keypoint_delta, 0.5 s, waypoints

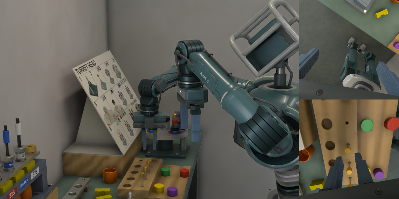R -6 555 1631, 0 100 0, 100 0 0, 23. L 102 377 1233, 0 100 0, -16 0 99, 110. Base. Camera 1670, 0 23 97, 100 1 0

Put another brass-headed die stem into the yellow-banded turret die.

R496550499500501499500501499 L500500501 B500500500
